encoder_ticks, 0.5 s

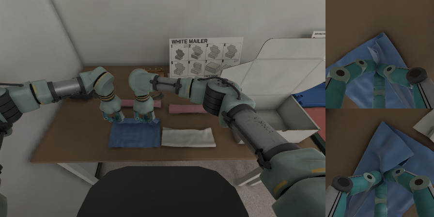R joints 75 -3 -90 68 108 -102 -76, 513 85 55, 0 0 -100, -100 1 0, 6, tips 0 -6 145, 10 8 147, -11 8 147. L joints 77 41 -92 95 -130 96 26, 513 227 56, 0 0 -100, 100 -1 0, 5, tips 0 4 144, 11 -8 147, -11 -8 147. Torso joints 394. Base. Head 0 50. Camera 104 2 624, 64 0 -77, 0 -100 0
2905,2018,1022,2823,3272,886,1180,6,0,-6,145,10,8,147,-11,8,147,2922,2512,996,3128,565,3136,2346,5,0,4,144,11,-8,147,-11,-8,147,394,0,0,2048,2049,2616

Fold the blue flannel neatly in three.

2887,2036,1001,2901,3252,897,1239,0,0,-1,142,11,6,146,-10,6,146,2895,2538,992,3196,538,3125,2397,0,0,1,142,10,-6,147,-10,-6,146,394,0,0,2048,2048,2616
